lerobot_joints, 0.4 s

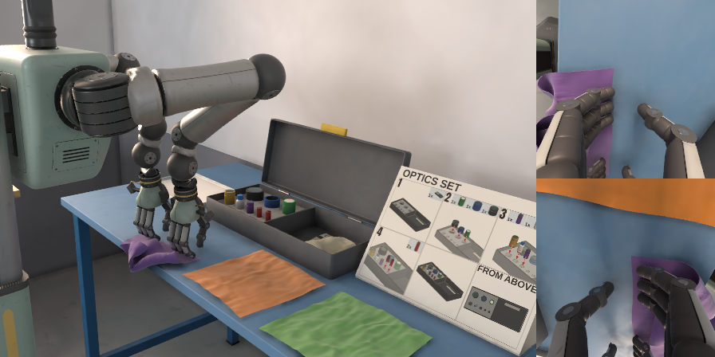R joints 100 16 -129 125 -56 -19 5, 375 -84 21, 13 2 -99, -98 -14 -13, 32, tips 0 -26 145, 23 24 146, 0 24 146, -23 24 146. L joints 92 16 -119 124 -68 -21 24, 366 69 21, 13 2 -99, 98 14 13, 33, tips 0 26 145, 23 -24 146, 0 -24 146, -23 -24 146. Torso joints 792. Base. Camera -431 -1202 647, 66 69 -30, 72 -69 2
{"right_j1.pos": 99.5, "right_j2.pos": 15.7, "right_j3.pos": -128.5, "right_j4.pos": 125.3, "right_j5.pos": -55.6, "right_j6.pos": -19.3, "right_j7.pos": 4.5, "right_grip.pos": 26, "right_thumb_x.pos": 0.0, "right_thumb_y.pos": -26.1, "right_thumb_z.pos": 145.0, "right_index_x.pos": 23.0, "right_index_y.pos": 24.3, "right_index_z.pos": 146.4, "right_middle_x.pos": 0.0, "right_middle_y.pos": 24.1, "right_middle_z.pos": 146.5, "right_ring_x.pos": -23.0, "right_ring_y.pos": 24.1, "right_ring_z.pos": 146.4, "left_j1.pos": 91.5, "left_j2.pos": 15.6, "left_j3.pos": -118.8, "left_j4.pos": 123.7, "left_j5.pos": -68.1, "left_j6.pos": -21.2, "left_j7.pos": 23.7, "left_grip.pos": 26, "left_thumb_x.pos": 0.0, "left_thumb_y.pos": 26.4, "left_thumb_z.pos": 144.6, "left_index_x.pos": 23.0, "left_index_y.pos": -24.0, "left_index_z.pos": 146.4, "left_middle_x.pos": 0.0, "left_middle_y.pos": -24.5, "left_middle_z.pos": 146.2, "left_ring_x.pos": -23.0, "left_ring_y.pos": -24.4, "left_ring_z.pos": 146.2, "t1.pos": 791.9, "forward.pos": 0.0, "left.pos": 0.0, "turn_left.pos": 0.0}

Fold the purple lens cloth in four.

{"right_j1.pos": 98.8, "right_j2.pos": 14.7, "right_j3.pos": -128.3, "right_j4.pos": 128.0, "right_j5.pos": -57.1, "right_j6.pos": -21.7, "right_j7.pos": 10.3, "right_grip.pos": 26, "right_thumb_x.pos": 0.0, "right_thumb_y.pos": -25.4, "right_thumb_z.pos": 144.9, "right_index_x.pos": 23.0, "right_index_y.pos": 24.7, "right_index_z.pos": 146.6, "right_middle_x.pos": 0.0, "right_middle_y.pos": 24.7, "right_middle_z.pos": 146.8, "right_ring_x.pos": -23.0, "right_ring_y.pos": 24.6, "right_ring_z.pos": 146.6, "left_j1.pos": 91.1, "left_j2.pos": 14.8, "left_j3.pos": -119.1, "left_j4.pos": 125.3, "left_j5.pos": -68.4, "left_j6.pos": -22.5, "left_j7.pos": 23.8, "left_grip.pos": 27, "left_thumb_x.pos": 0.0, "left_thumb_y.pos": 26.5, "left_thumb_z.pos": 144.5, "left_index_x.pos": 23.0, "left_index_y.pos": -27.1, "left_index_z.pos": 148.3, "left_middle_x.pos": 0.0, "left_middle_y.pos": -24.9, "left_middle_z.pos": 146.9, "left_ring_x.pos": -23.0, "left_ring_y.pos": -24.2, "left_ring_z.pos": 146.4, "t1.pos": 791.5, "forward.pos": 0.1, "left.pos": 0.0, "turn_left.pos": 0.0}
